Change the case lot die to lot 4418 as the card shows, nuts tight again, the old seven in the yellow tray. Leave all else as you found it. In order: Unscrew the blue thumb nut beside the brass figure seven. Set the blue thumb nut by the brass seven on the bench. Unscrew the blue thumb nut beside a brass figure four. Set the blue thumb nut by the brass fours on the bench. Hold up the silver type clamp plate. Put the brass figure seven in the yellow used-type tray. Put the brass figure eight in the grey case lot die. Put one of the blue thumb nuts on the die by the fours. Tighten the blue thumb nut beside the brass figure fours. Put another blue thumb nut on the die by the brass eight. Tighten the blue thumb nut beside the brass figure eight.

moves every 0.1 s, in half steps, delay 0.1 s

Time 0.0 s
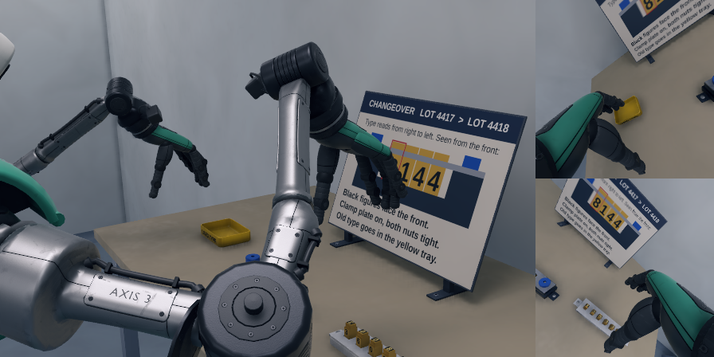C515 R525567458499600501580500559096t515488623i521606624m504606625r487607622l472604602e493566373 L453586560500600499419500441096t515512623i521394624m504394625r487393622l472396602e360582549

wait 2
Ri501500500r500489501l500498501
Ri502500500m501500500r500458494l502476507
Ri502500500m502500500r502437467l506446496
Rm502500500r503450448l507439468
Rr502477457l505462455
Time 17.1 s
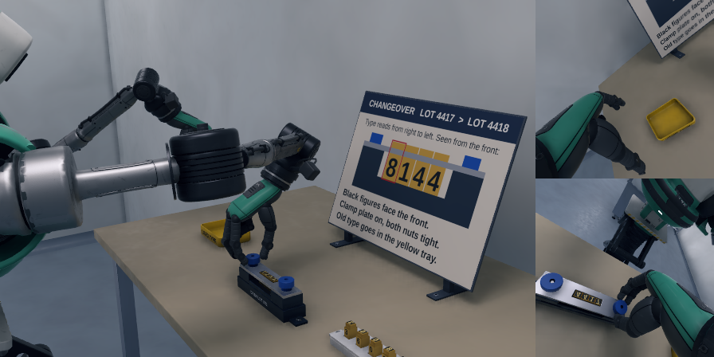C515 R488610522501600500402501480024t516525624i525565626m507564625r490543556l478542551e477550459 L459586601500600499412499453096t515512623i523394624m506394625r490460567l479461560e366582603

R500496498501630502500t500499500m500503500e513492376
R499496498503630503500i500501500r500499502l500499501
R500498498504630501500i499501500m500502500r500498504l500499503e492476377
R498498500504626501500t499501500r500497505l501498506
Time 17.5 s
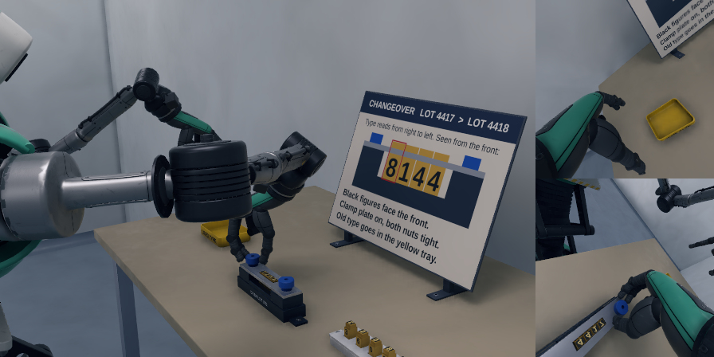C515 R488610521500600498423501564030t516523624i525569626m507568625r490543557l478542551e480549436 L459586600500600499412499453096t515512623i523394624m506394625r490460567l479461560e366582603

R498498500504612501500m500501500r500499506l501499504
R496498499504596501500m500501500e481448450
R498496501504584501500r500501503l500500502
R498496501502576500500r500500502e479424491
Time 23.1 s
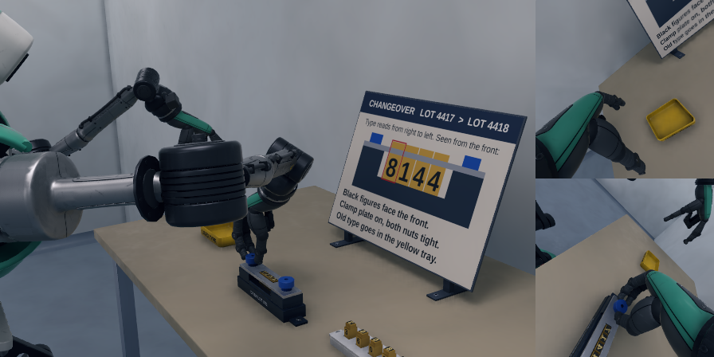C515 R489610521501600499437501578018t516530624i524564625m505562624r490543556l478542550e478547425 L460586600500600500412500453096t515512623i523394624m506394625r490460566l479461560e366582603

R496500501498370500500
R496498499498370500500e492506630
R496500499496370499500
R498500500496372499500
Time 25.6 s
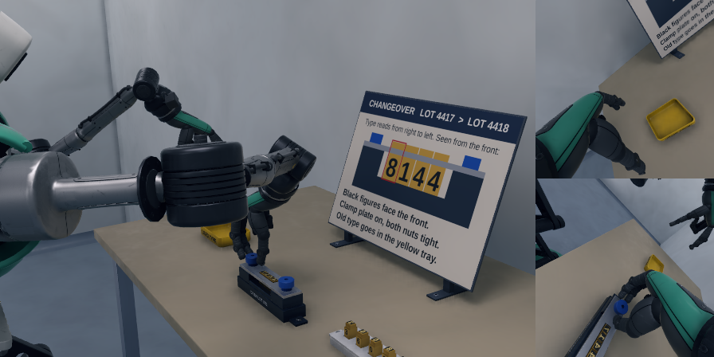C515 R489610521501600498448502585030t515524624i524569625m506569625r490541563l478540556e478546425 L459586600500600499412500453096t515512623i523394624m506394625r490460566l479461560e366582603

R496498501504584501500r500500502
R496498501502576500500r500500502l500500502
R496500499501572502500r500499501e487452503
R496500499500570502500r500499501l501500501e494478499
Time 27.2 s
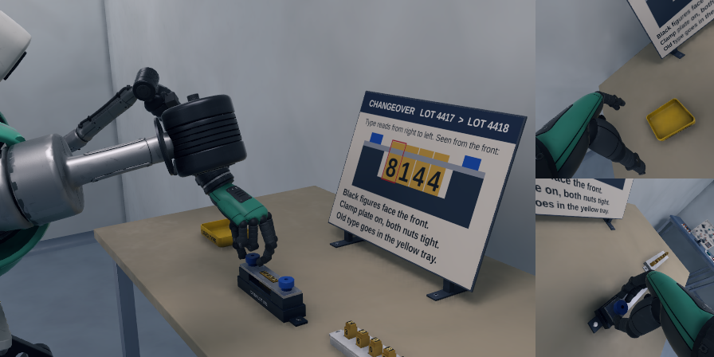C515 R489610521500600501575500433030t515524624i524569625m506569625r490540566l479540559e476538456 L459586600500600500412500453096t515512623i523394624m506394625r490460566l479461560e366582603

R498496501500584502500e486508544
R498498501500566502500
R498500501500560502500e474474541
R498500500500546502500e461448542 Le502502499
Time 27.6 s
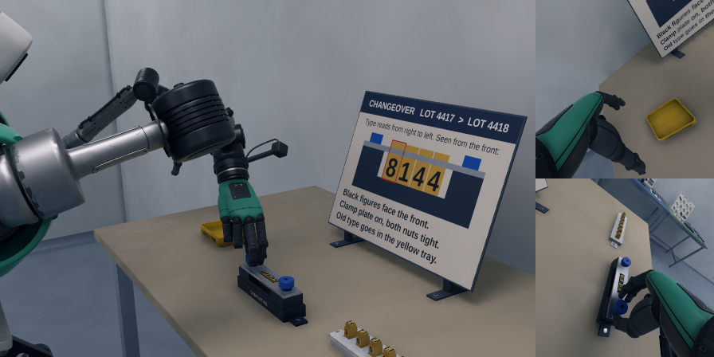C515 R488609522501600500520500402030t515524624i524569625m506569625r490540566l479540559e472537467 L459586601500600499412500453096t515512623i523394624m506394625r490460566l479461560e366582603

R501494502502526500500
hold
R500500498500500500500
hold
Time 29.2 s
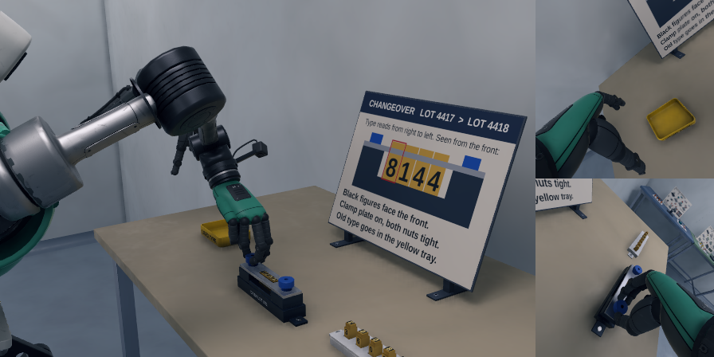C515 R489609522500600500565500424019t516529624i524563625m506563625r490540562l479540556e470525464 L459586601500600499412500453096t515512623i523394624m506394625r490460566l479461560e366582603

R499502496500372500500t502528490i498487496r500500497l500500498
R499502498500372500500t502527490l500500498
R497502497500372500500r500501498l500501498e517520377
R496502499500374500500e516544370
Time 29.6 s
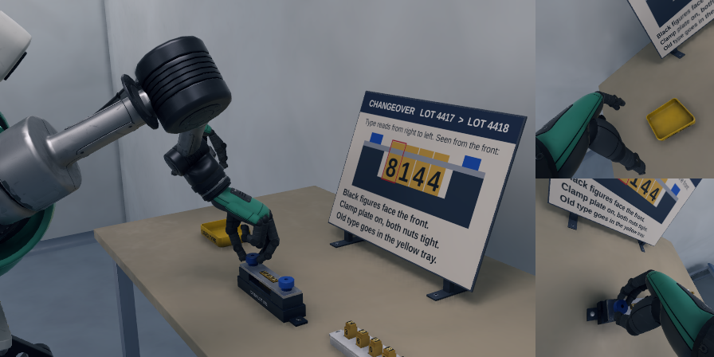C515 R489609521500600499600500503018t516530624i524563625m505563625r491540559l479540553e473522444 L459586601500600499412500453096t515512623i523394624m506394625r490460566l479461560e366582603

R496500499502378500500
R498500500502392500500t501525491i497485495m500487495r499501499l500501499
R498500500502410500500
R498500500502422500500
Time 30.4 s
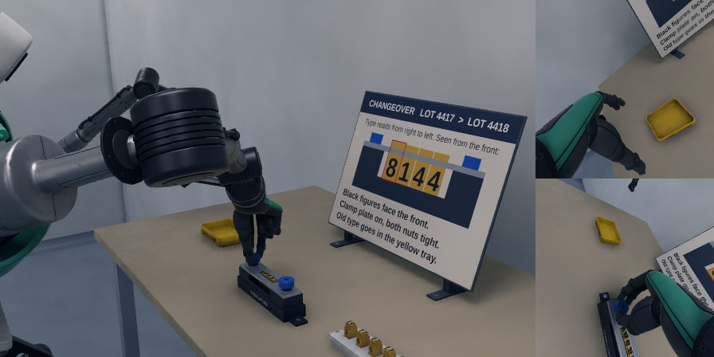C515 R489609521500600499519501598018t513531624i523563625m505564625r490542556l478542551e474533418 L460586600500600499412500453096t515512623i523394624m506394625r490460566l479461560e366582603

R500500502500418498500
R501500502500406500500
R500500502498394500500e519542566
R500500502498382500500
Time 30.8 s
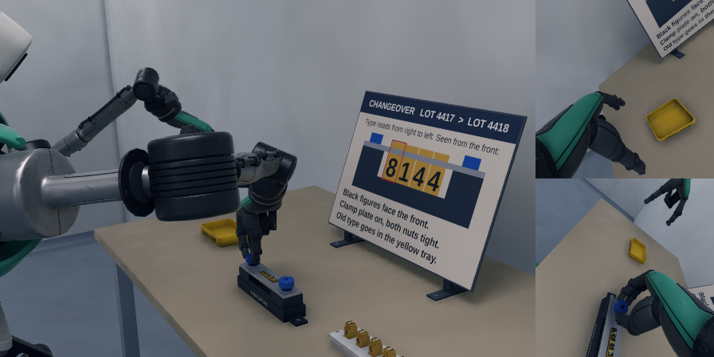C515 R489609521500600499464501593018t514530624i523563625m505563625r490542556l478542551e477544421 L459586600500600500412500453096t515512623i523394624m506394625r490460566l479461560e366582603

R500500502499374498500e512518614
R500500502499370498500
R500498502499370498500
R500500502496370499500e480504627
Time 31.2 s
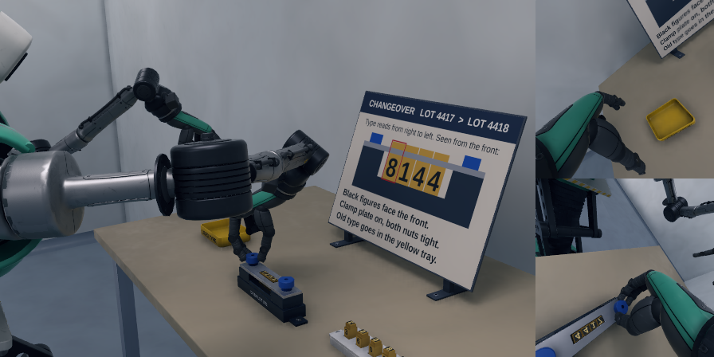C515 R489609521501600500406500535018t514530624i523563625m505563625r490542556l478542551e480549441 L460586600500600500412499453096t515512623i523394624m506394625r490460566l479461560e366582603

R498500501497370497500
R498498501497370495500e472486594
R498498501497394497500
R500498502497440497500
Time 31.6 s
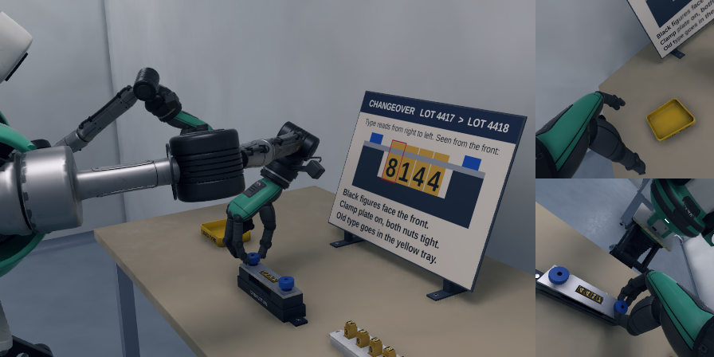C515 R489609521499600501414500449018t515530624i523563625m505562625r490542556l478542551e476550462 L460586600500600500412500453096t515512623i523394624m506394625r490460566l479461560e366582603

hold
R500498500499496496500
hold
hold
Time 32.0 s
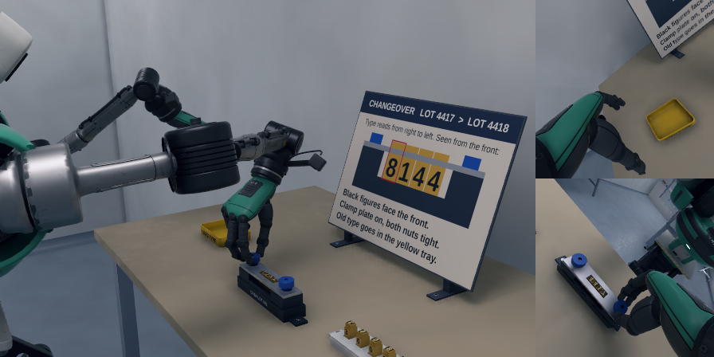C515 R488609522499600500430499429018t516530624i523563625m505562625r490542556l478542551e474549466 L460586600500600500412500453096t515512623i523394624m506394625r490460566l479461560e366582603

R500498500499504498500t500522492i499489496m501492496r500501500
R500498500499510498500t500509498i499496499m500497499
R500498500500522498500t500499500i500501500m499500500r500499500
R500500500500538498500t500499500m499501500r500499500
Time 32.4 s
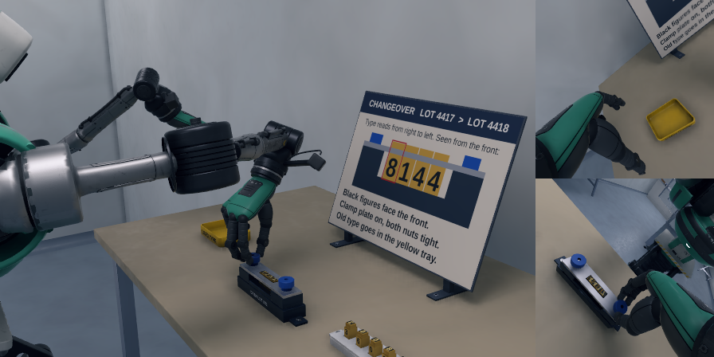C515 R488609522499600500428499430018t516529624i524563625m506562625r490543556l478542551e474549466 L460586600500600499412500453096t515512623i523394624m506394625r490460566l479461560e366582603

R500500500500574498500t500498500i500502500m500502500e515502462
R500500498500606498500t500498500i499502500m500502500
R503498497500626500500t500496500i499504500m500505500r500500501l500500501e525500401
R503498497501630502500i500503500m501504500r500500503l500498503
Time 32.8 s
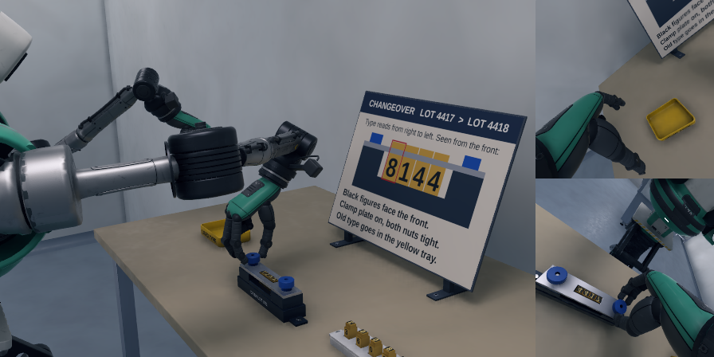C515 R488609522501600500405501469024t515526624i524566626m505564625r490542556l478542551e477550459 L459586601500600499412500453096t515512623i523394624m506394625r490460566l479461560e366582603

R501498496502630500500t500498500m501503500r500499504l501497504e513490374
R499498496502630500500t499500500m501502500r500499507l500499504
R500498498502630500500t500501500l500500502e492476377
R500498498504626501500r500500504l500500502
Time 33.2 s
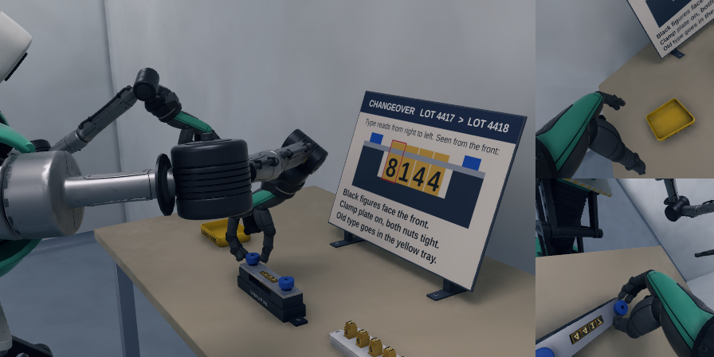C515 R488609521501600499416501554030t515523624i524569626m506569625r490541561l478540555e480549436 L459586600500600499412499453096t515512623i523394624m506394625r490460566l479461560e366582603

R499498498504612501500r500500502e480456419
R498498500504596501500r500500502l500500502e480446446
R498498500504584501500
R498498500502578500500l500500502e481432493
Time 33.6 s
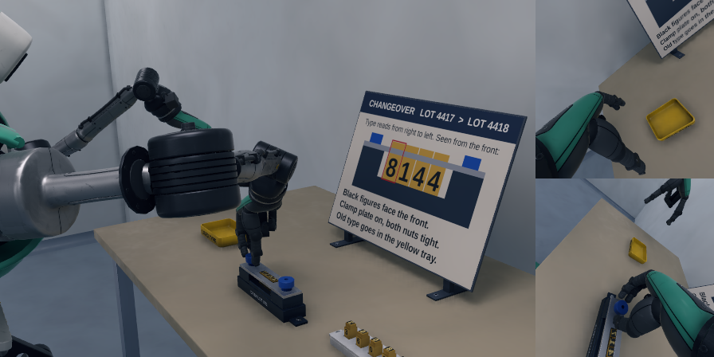C515 R489609521500600499479501598030t515524624i524569626m506569625r490540565l478540557e476541419 L459586600500600499412500453096t515512623i523394624m506394625r490460566l479461560e366583603

R496498499502572500500e483438502
R496500499500568500500e492468506
R496504499498572501500l501499501e506516501
R500502500500586500500e517550506
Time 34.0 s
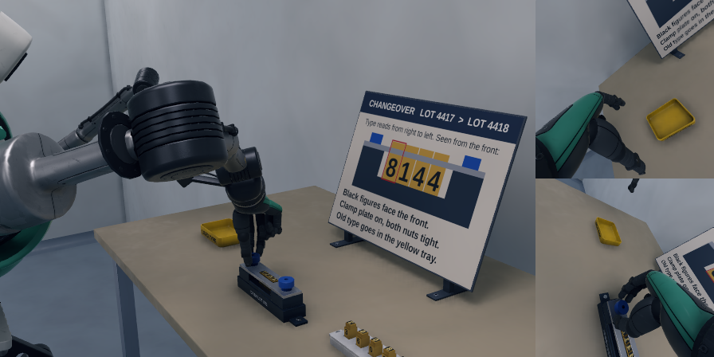C515 R488609521500600500530500596030t515524624i524569626m506569625r490541566l478540559e473531419 L459586600500600499412499453096t515512623i523394624m506394625r490460566l479461560e366582603

R504500499500598500500e521550525 Le500502500
R504498499500610500500
R502500500500620500500
R500500502498628500500e511496618
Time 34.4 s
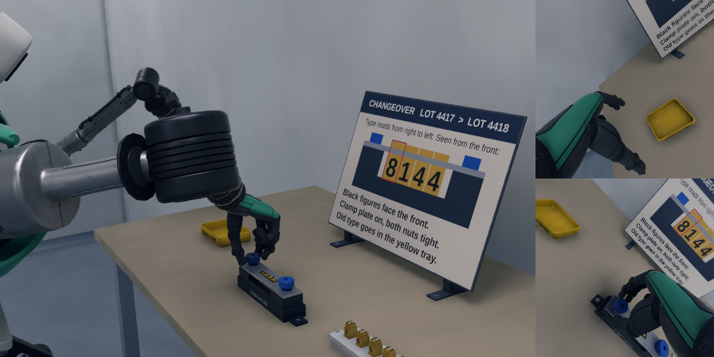C515 R489609521499600500581501558030t515524624i524569626m506570625r490540566l479539560e477538423 L460586600500600500412500453096t515512623i523394624m506394625r490460566l479461560e366582603

R500500500498630500500e501488626
R500500500498630500500e494496624
R500498500498630500500e488508612 Le498494501
R498498501498630501500e476494609
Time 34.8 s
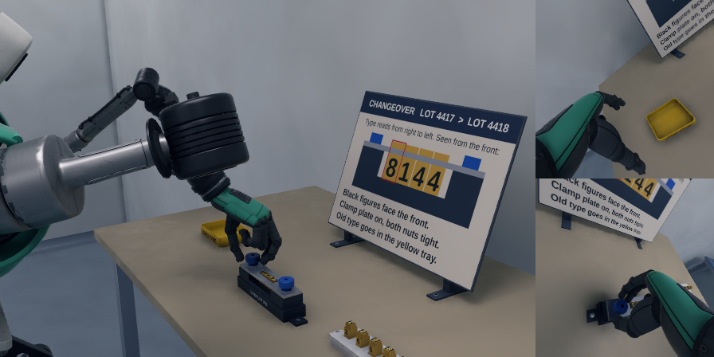C515 R489609521500600501597500474030t515524624i524569626m506570625r490540566l479539560e478537445 L459586600500600500412500453096t515512623i523394624m506394625r490460566l479461560e366583603

R498496501497630503500e465470599
R498496501498612501500e470482577
R500496502500584502500
R498500500500564502500
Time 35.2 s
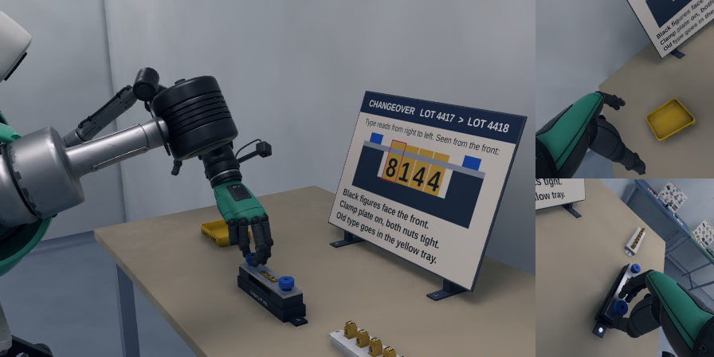C515 R489609522501600500544500410030t515524624i524569626m506570625r490540566l479539560e473535464 L459586600500600500412500453096t515512623i523394624m506394625r490460566l479461560e366582603

R498500500500558502500e481484530
R498500500500550502500e463450543 Le500498500
R501494502500530500500
Re485480511
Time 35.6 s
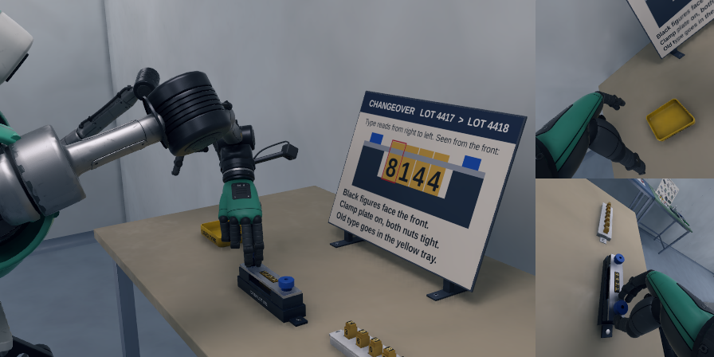C515 R488609521500600499504499400030t515524624i524569626m506570625r490540566l479539560e469532471 L460586600500600500412499453096t515512623i523394624m506394625r490460566l479461560e366582603

hold
hold
hold
hold
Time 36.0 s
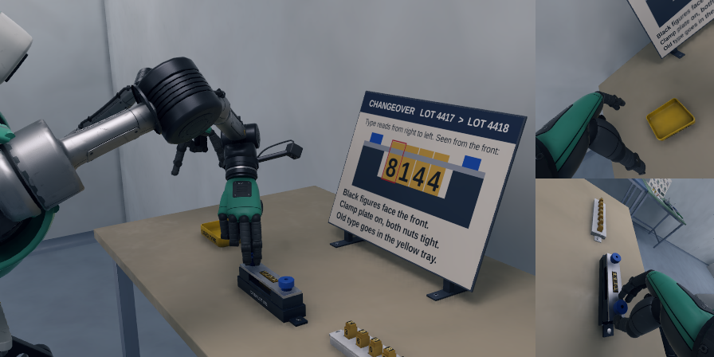C515 R489609522500600499500499400030t515524624i524569626m506570625r490540566l479539560e467530473 L459586600500600499412500453096t515512623i523394624m506394625r490460566l479461560e366582603

R498500500
R498502500
hold
hold
hold
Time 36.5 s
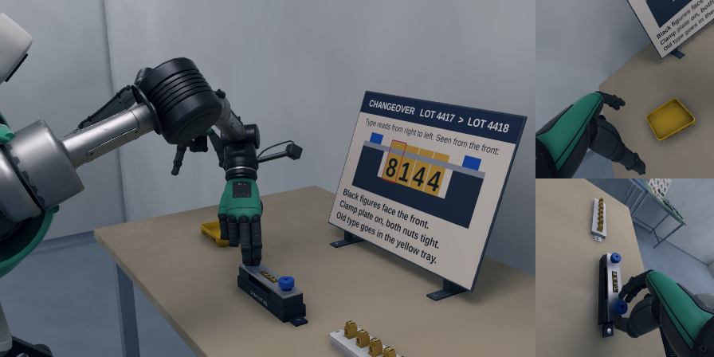C515 R488609522500600499500499400030t515524624i524569626m506570625r490540566l479539560e467530473 L459586600500600499412500453096t515512623i523394624m506394625r490460566l479461560e366582603

R498498500502498500500t500504500i500495500m500496500
R498498500502496500500t500505500m500495500
R500498498500494500500t500505500i500494500m500495500
R500500498500490500500t500504500i500499500m500495500
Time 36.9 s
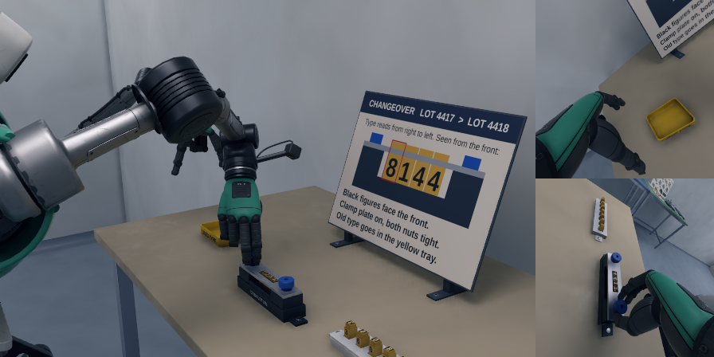C515 R488609522500600500502500400023t515528624i524566626m506566625r490540566l479539560e467530472 L459586600500600499412500453096t515512623i523394624m506394625r490460566l479461560e366582603

R500500500500480500500t500499500m500495500
R500500500500466500500m500498500
R500502498500430500500t500511497i499492498m500496498r500500499l500500499
R500502498500396500500t501521494i499488497m500492496r500500497l500500497e518484449
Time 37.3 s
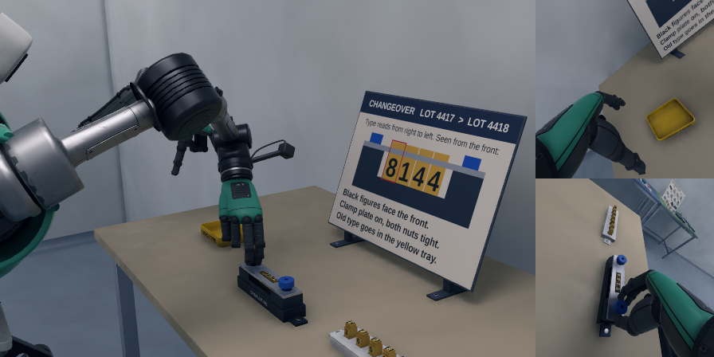C515 R488609521500600500519500402022t515527625i524565626m506563626r490540566l479539560e467528471 L459586600500600499412500453096t515512623i523394624m506394625r490460566l479461560e366582603

R500500498500376498500t501519494i499490497l501500497e527490428
R500500498500372498500t501521494i498490497m500492497r500500497
R499502498500372498500t502523492i498488496m500491496r500500497l501501497e514474413
R499502498499372498500t502525491i498487496m500490496e510474404
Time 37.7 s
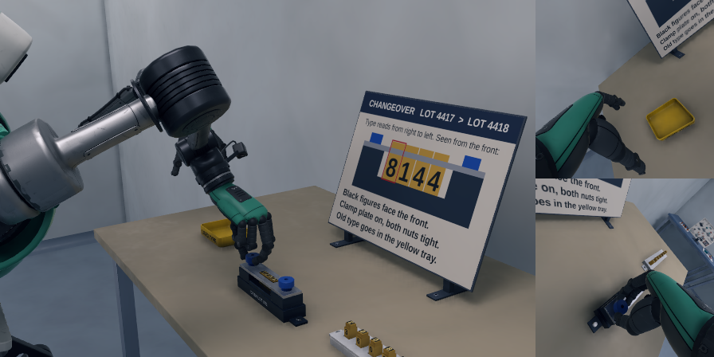C515 R489609521500600500586500450018t515529624i524563626m506562625r490540563l479539557e471525459 L459586600500600499412499453096t515512623i523394624m506394625r490460566l479461560e366582603

R497502497500372500500t503528489i498486495m500488495r500500497l500500498
R496500499500372500500r500500497l500500498e515516376
R496500499500374500500t502526490i497485494m499487494l500500498e516546372
R496500499502378500500i496484494r500501497l500501498
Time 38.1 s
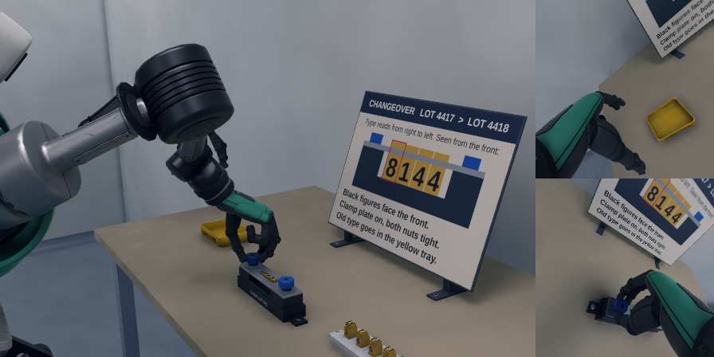C515 R489609521500600499594500535017t516531624i525564626m507563625r491540559l479540554e473523438 L460586600500600499412500453096t515512623i523394624m506394625r490460566l479461560e366582603

R496500501502394500500
R496498501502412500500
R496498499502422500500r499501499l500501499
R498498501502426500500
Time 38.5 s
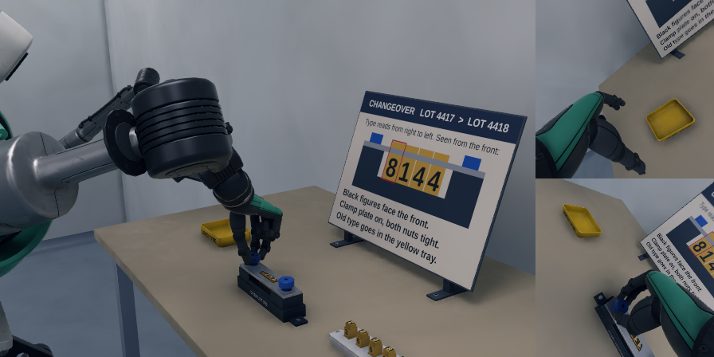C515 R489610521501600499548500587018t514531624i523564625m505563625r491541557l479541552e474530421 L460586600500600499412499453096t515512623i523394624m506394625r490460566l479461560e366582603

R498498501502428500500
R498498501500430500500t505526491r500501499
R498498500500430502500
R498498500500420502500
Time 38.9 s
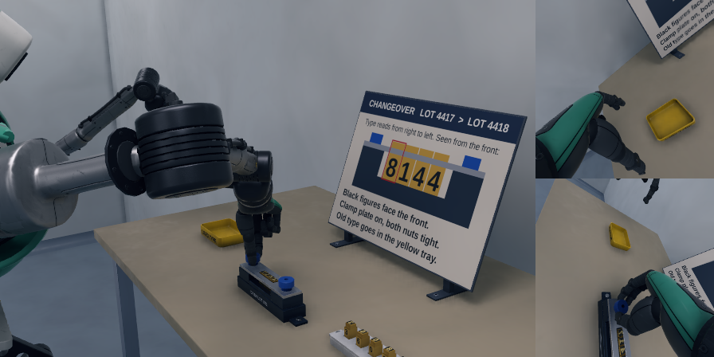C515 R489610521502600499500501600018t515530624i523564625m505563625r490542556l478541551e475536417 L460586600500600500412500453096t515512623i523394624m506394625r490460566l479461560e366582603

R498498500500406502500
R498498500498394500500e520544564
R498498501498382500500
R498498501498374500500e512524614
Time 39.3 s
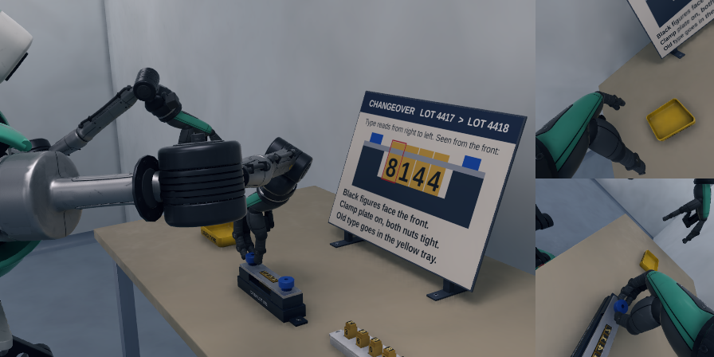C515 R489609521501600499439501579018t515530624i523564625m505562625r490542556l478541551e478546424 L460586600500600500412500453096t515512623i523394624m506394625r490460566l479461560e366582603

R498498500500372500500
R498498500499372498500t502527489i498485495m500488494e492502623
R498498500499372498500
R498498500497370497500e473494613
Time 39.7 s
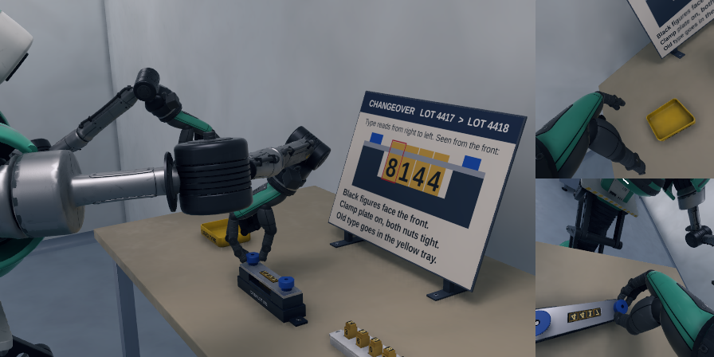C515 R489609522500600501400500503018t516530624i523563625m505562625r490542556l478541551e479550447 L460586600500600500412499453096t515512623i523394624m506394625r490460566l479461560e366582603

R498498500497370497500
R498498500497392497500
R500498498497440497500e488490534
hold
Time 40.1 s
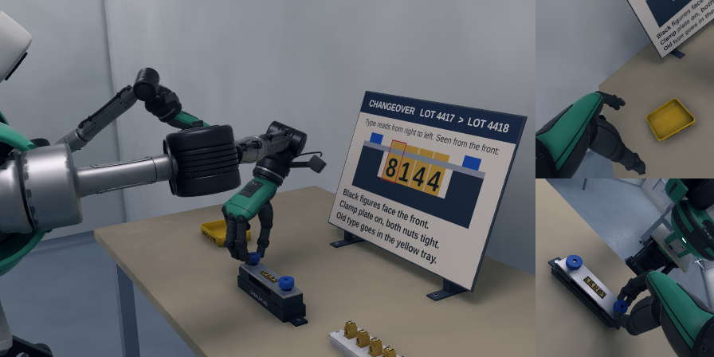C515 R488609522499600500428499431018t516529624i524563625m505561624r490542556l478541551e475550465 L460586600500600499412499453096t515512623i523394624m506394625r490460566l479461560e366582603

R500498498
hold
Rt501522492i498488496m500491496
R500498498500504498500t500509498i499495499m500497499
R500498498500508500500t500499500i500501500m500501500
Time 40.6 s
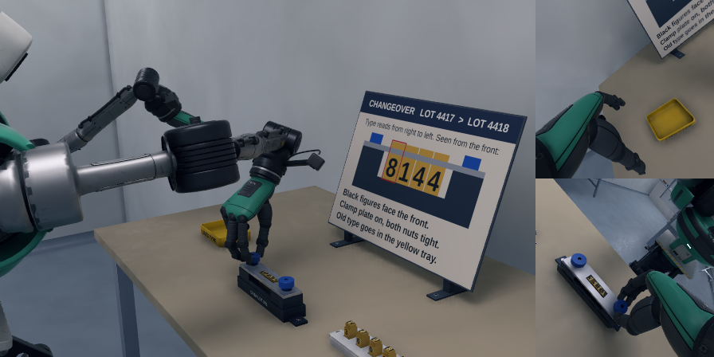C515 R488609522500600500430500428018t516529624i524563625m505561624r490542556l478541551e474549467 L459586600500600499412500453096t515512623i523394624m506394625r490460566l479461560e366582603

R500498498500520500500t500499500i500501500m500501500
R500498500500536500500t501499500i500502500m500502500
R500498500502568500500t501499500i500502500m500502500e515506464
R500500498502600500500t501496500i500505500m500504500r500500501l500500501
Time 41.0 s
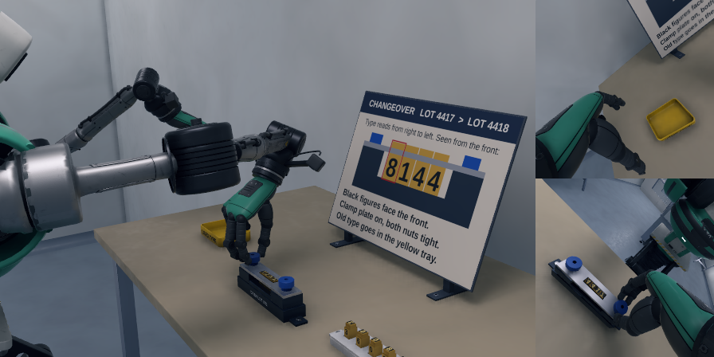C515 R488609522500600499421500439022t516527625i524565626m505564625r490542556l478541551e475549465 L459586600500600499412500453096t515512623i523394624m506394625r490460566l479461560e366582603

R501500496502622500500t500496500m500504500r500500503l500500503e526502406
R501498496502628500500t499498500i500502500m501504500r500499503l500499503
R500496498504628501500r500498507l501498505e515492376
R499498498503628503500t499501500l500499503
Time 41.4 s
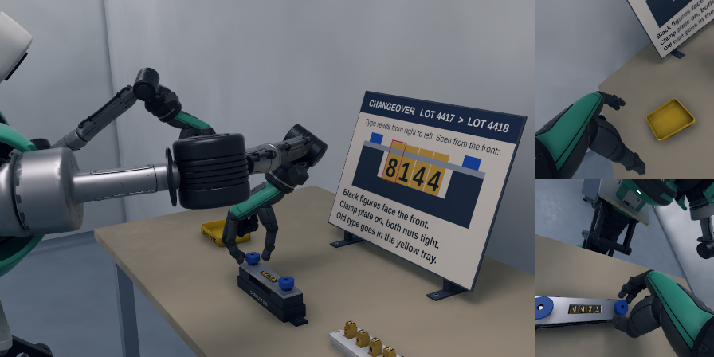C515 R489609521501600499400501510030t516523625i524570626m506568625r490542559l478541554e479550449 L460586600500600499412500453096t515512623i523394624m506394625r490460566l479461560e366582603

R498498500503628503500r500500504l500500503e494480377
R499500498504626501500r500500502l500500502
R498498500504612501500r500500502e481460415
R496496499506598501500
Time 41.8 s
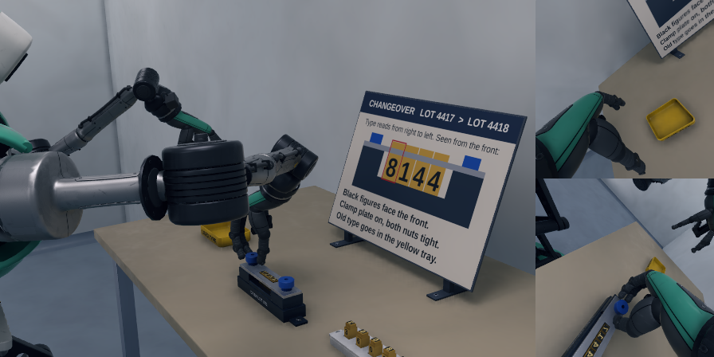C515 R489610521501600498444502583030t515524625i524569626m506569625r490541564l478540558e479547426 L459586600500600499412499453096t515512623i523394624m506394625r490460566l479461560e366582603

R498496501504588501500l500500501e479436468 Le498500500
R496498501502580500500
R498498500502574500500e485444503
R496502499500570502500l501499501e494480499
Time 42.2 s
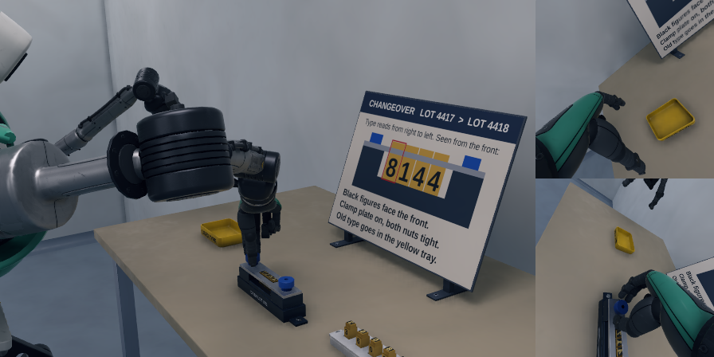C515 R489609521500600499504501600030t515524625i524569626m506569625r490540566l478540559e475535418 L459586600500600499412500453096t515512623i523394624m506394625r490460566l479461560e366582603

R496502499500574502500e504514499
R498502500500584500500e516546504
R502500499500594500500e517544523 Le502502499
R502500499500608500500
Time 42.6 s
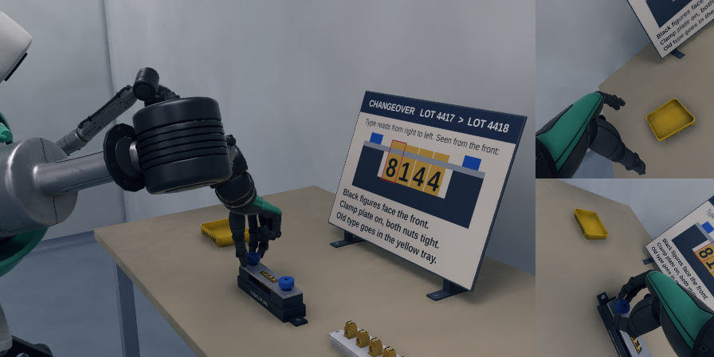C515 R488609521500600499553501585030t515524625i524569626m506570625r490540566l479539560e475536418 L459586600500600500412500453096t515512623i523394624m506394625r490460566l479461560e366582603

R502498500500618500500
R500502502498626500500e513492612
R500502500498628500500e504488624
R500498502498628500500e495494624
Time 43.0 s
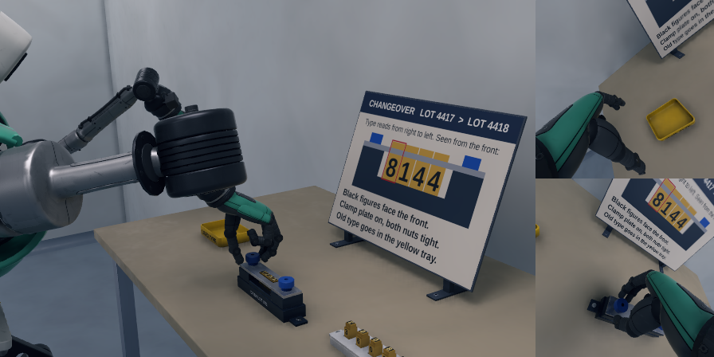C515 R489610521499600501598500522030t515524625i524569626m506570625r490540566l479539560e478539432 L459586600500600500412500453096t515512623i523394624m506394625r490460566l479461560e366582603

R500500500498628501500 Le500500502
R500498502498628501500e481502608
R498498501497628503500e466470599
R496496501498628501500e467480589
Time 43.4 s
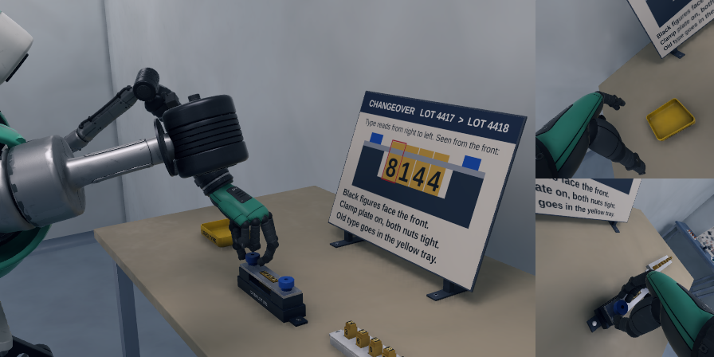C515 R489609521500600501579500439030t515524625i524569626m506570625r490540566l479539560e477538454 L460586600500600500412500453096t515512623i523394624m506394625r490460566l479461560e366582603

R497492503500624502500e474498568
R498498501500588502500e487512540
R502498500500540502500
hold
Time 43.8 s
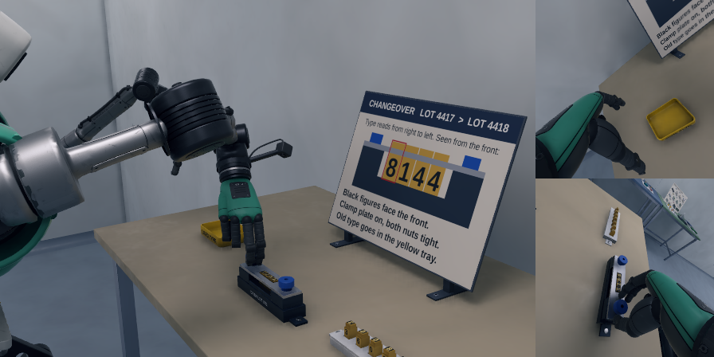C515 R488609522501600500512500401030t515524625i524569626m506569625r490540566l479539560e472536468 L459586601500600499412500453096t515512623i523394624m506394625r490460566l479461560e366582603

hold
hold
R498500501t500505500i500495500m500496500
R498500501500496500500t500506500i500494500
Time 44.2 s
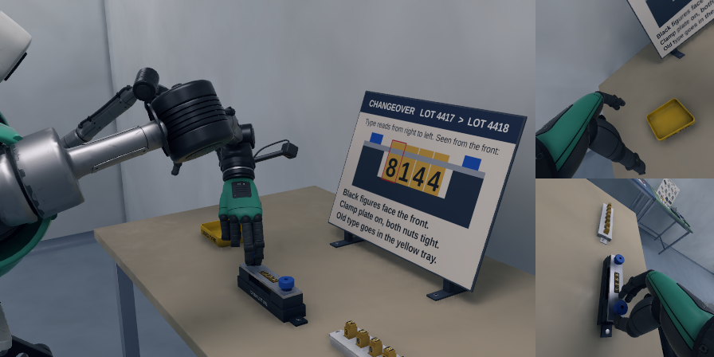C515 R488609521500600500509500400030t515524625i524569626m506569625r490540566l479539560e472537469 L459586600500600499412500453096t515512623i523394624m506394625r490460566l479461560e366582603

R498498501500492500500i500494500m500496501
R498498500500490500500t500501500i500499500m500496501
R498498500502480500500m500495500
R500500500500466500500t500500499m500494499
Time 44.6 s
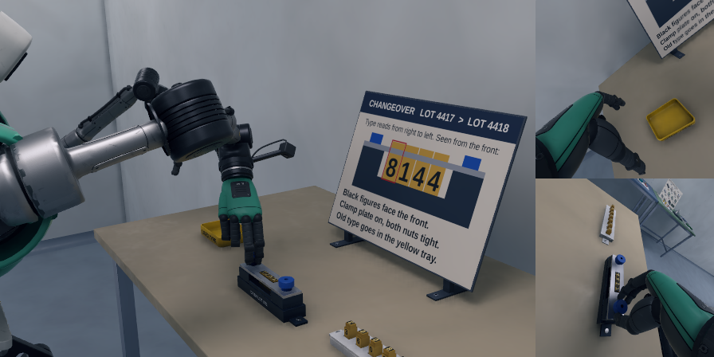C515 R488609522500600499513499401022t515528625i524565626m506565626r490540566l479539560e472536468 L459586600500600499412500453096t515512623i523394624m506394625r490460566l479461560e366582603

R500500498500430500500t500508498i499494498m500497498l500500499e504474476
R500502498500398498500t501519495i498488497m500493497r500500497l500500498
R500500498500378498500t502528490i498484495m499488494l501500497e508458440
R501500496500374500500t502529489i498484495m499487494r500500497
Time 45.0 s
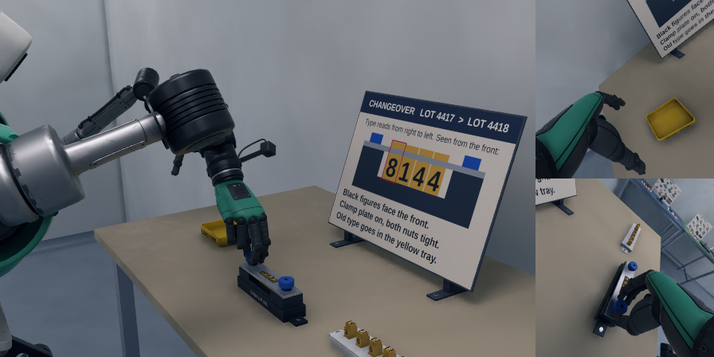C515 R488609521500600500554500416019t516529624i524564625m506563625r490540565l479539559e472532463 L459586600500600499412499453096t515512623i523394624m506394625r490460566l479461560e366582603

R501502496498374500500r500500497l501501497e508466414
R499502498500374500500r500500497
R499500498500374500500m500488495r500500497l500500498e505488390
R498500500500374500500r500500497l500500498
